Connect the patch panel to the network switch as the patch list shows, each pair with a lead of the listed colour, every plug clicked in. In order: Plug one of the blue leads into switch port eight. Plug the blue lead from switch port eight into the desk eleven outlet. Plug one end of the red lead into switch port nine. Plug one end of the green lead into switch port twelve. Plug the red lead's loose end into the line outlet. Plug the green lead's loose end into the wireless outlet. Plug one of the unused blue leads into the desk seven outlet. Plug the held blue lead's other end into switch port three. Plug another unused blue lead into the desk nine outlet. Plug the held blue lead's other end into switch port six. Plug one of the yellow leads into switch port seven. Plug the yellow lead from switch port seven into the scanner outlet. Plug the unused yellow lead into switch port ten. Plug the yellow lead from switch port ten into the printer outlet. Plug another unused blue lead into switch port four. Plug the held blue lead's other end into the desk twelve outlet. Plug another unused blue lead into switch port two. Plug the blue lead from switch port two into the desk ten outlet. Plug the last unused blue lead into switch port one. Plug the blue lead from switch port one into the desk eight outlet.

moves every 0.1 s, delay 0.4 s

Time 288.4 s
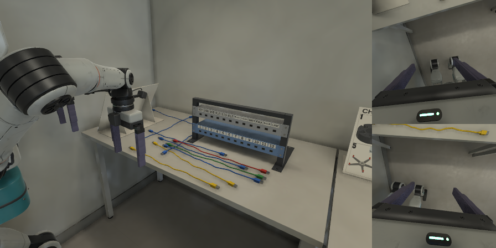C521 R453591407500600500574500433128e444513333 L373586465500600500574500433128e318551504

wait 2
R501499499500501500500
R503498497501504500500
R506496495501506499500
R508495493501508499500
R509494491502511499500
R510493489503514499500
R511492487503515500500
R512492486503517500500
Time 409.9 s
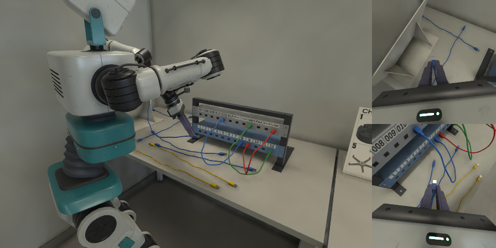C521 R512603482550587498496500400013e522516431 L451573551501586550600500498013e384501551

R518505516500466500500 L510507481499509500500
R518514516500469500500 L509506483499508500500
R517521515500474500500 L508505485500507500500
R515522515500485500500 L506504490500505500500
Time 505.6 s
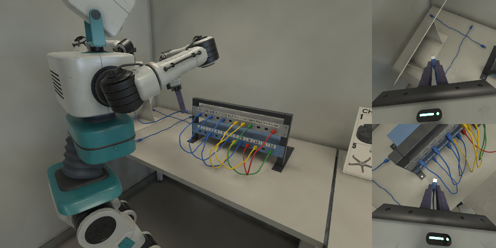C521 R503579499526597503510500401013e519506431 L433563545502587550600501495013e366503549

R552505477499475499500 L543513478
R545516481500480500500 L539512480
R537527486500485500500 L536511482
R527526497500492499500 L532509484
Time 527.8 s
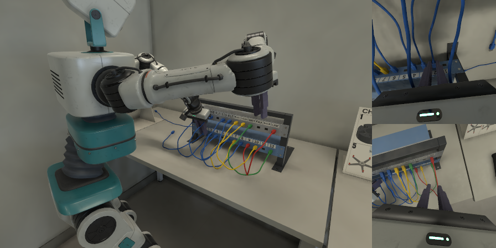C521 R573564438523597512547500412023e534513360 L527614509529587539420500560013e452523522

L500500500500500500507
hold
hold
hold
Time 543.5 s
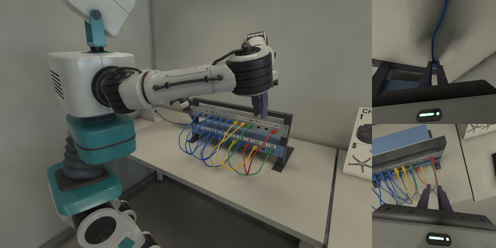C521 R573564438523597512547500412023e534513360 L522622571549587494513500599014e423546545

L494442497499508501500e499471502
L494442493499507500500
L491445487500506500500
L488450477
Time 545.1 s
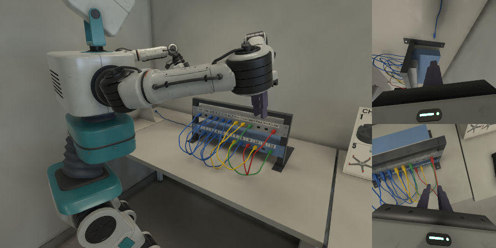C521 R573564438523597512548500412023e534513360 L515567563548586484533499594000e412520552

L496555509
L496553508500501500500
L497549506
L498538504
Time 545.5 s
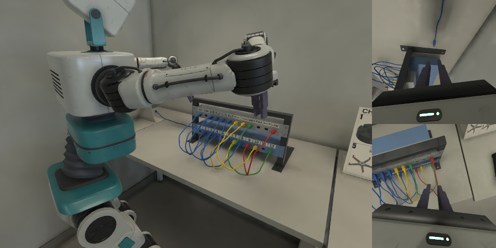C521 R573564438523597512547500412023e534513360 L514587565547587484533500594028e411527552

L499526503
L500514502
L500505500
hold
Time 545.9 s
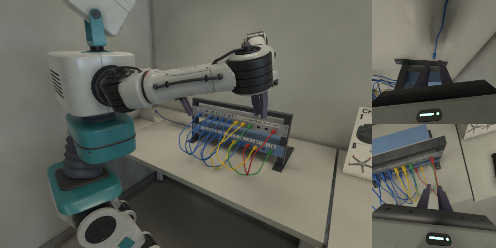C521 R573564438523597512547500412023e534513360 L512609568547587483534500594028e412538551

hold
hold
hold
L505505498
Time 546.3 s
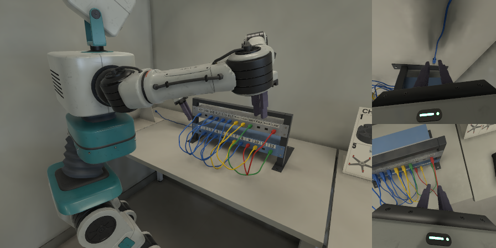C521 R573564438523597512547500412023e534513360 L512615569547587483534500594028e413542550

L511511496500499500500
L516515493
L518517493500498500500
L517520493
L514521495
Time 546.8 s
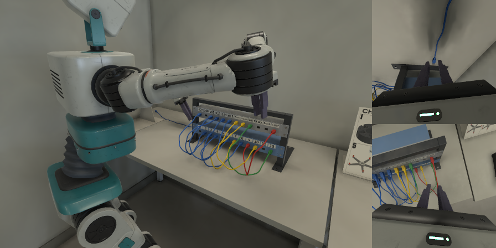C521 R573564438523597512547500412023e534513360 L513615569547587483534500594028e414542550

L510519497
L506515499
L503509500
hold
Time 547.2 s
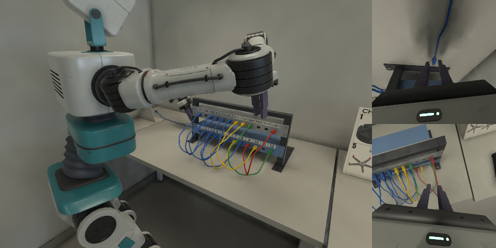C521 R573564438523597512547500412023e534513360 L520623566547587484532500595028e422547545

L500500500
L500500500500499500472
hold
hold
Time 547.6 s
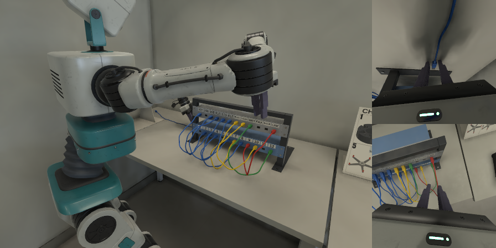C521 R573564438523597512547500412023e534513360 L523630565547587484532500595028e428550541

hold
hold
hold
hold
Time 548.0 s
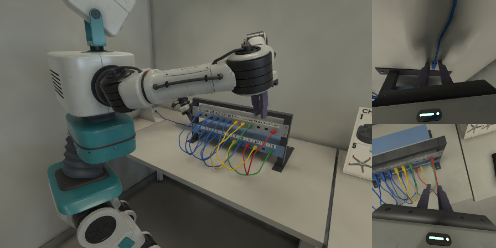C521 R573564438523597512548500412023e534513360 L523630565548587485531500595028e427550541

hold
L500489500
L499475500
L498460500500501500500
L497450500e487471514
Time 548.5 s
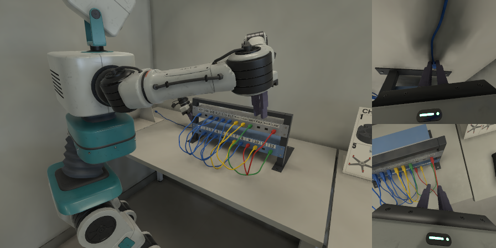C521 R573564438523597512547500412023e534513360 L523630565548587485531500595013e427550541

L496445499499502500500
L495443499
L494443499500502500500
L494443499
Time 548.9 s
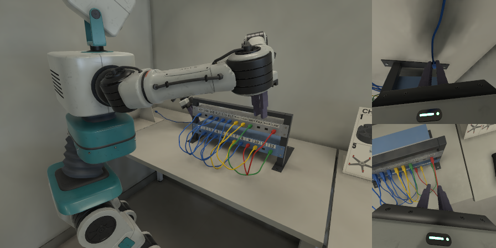C521 R573564438523597512548500412023e534513360 L523616565548586485532499595013e424545545

L493443495
L491444490
L487449481
L483455473499499501500
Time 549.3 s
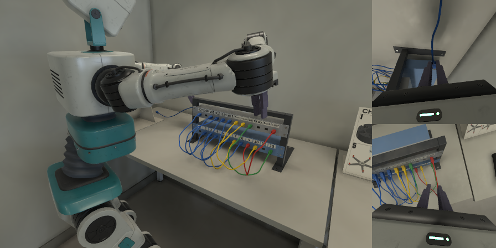C521 R573564438523597512548500412023e534513360 L520591565548586484534499594013e418532550

L481461465499497501500
L479468459499496500500
L477478454499495500500e475483502
L477487451499494501500e478486501
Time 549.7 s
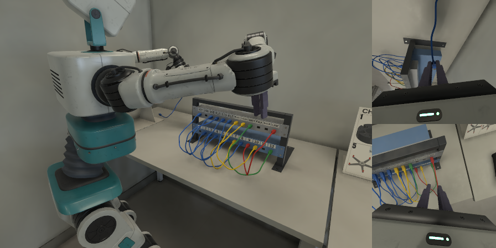C521 R573564438523597512547500412023e534513360 L515567558548586484533499594013e412521552

L477497449499492501500e482492501
L478505448499491500500e487493500
L478511448499491500500
L479513449499491501500
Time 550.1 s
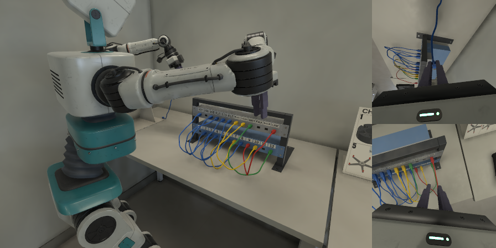C521 R573564438523597512547500412023e534513360 L506555540549586488526499597013e400513553

L480516450499489501500
L482521453499486501500
L489531464499479500500
L498542478500473500500
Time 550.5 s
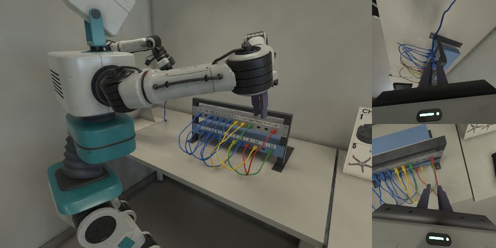C521 R573564438523597512548500412023e534513360 L496557517550586495512499599013e394509553

L507548497499470500500e550505485
L515550512499468500500
L519550520499468500500
L521550521500469500500
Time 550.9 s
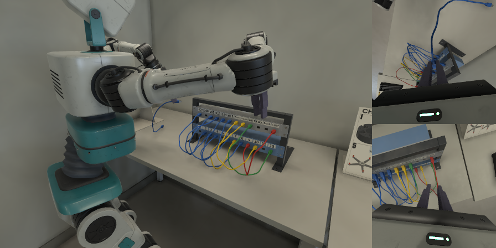C521 R573564438523597512547500412023e534513360 L489569500550586508486499599013e403506551

L526546518500472499500
L532542512500477499500
L536535503500485499500e534523474
L535528496500493499500
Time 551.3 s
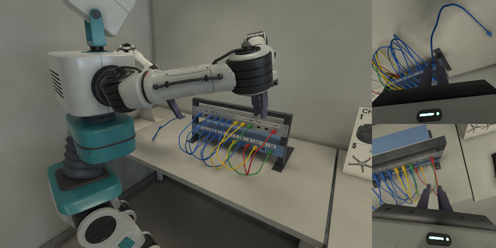C521 R573564438523597512547500412023e534513360 L496591505540587529442500581013e424512545

L526520500
L515514507
L507507508
hold
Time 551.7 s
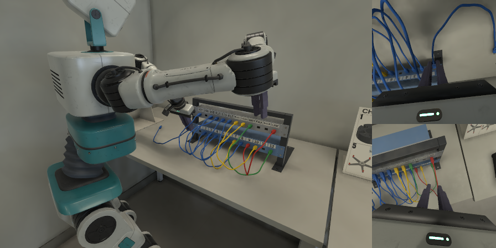C521 R573564438523597512547500412023e534513360 L510609508530587540421500561013e441525535

L501500501500499500500
hold
hold
hold
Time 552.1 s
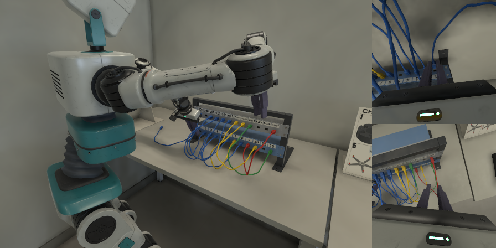C521 R573564438523597512548500412023e534513360 L516614510531586540420500560013e445529531

hold
hold
hold
hold
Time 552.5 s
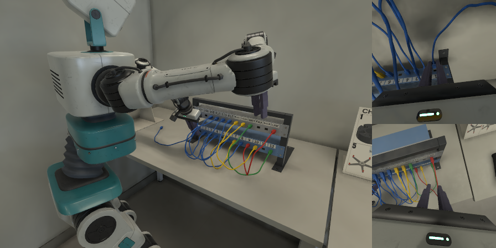C521 R573564438523597512547500412023e534513360 L516614510530586540420500560013e445530531

L501500502
L503500503
L503500503
L503500504
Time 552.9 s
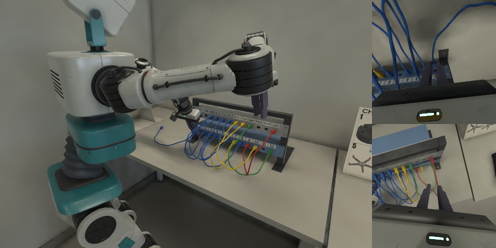C521 R573564438523597512547500412023e534513360 L516614510530586540420500560013e445530531

L503500505
L504501505
L504500505
L504500505
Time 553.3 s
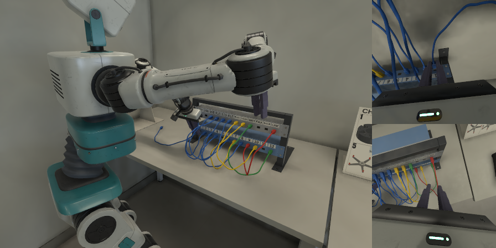C521 R573564438523597512547500412023e534513360 L517614511530586540420500560013e445530531

L505500506500500500500
L505500507
L505500507
L506500507
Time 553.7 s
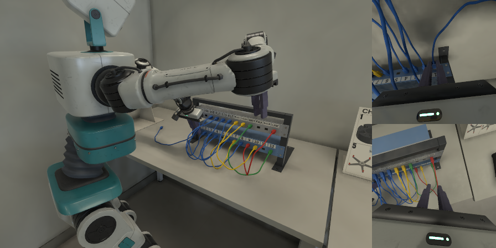C521 R573564438523597512547500412023e534513360 L519614512530587540420500560013e445530531

L506500508
L507500509
L507500509
L506500508
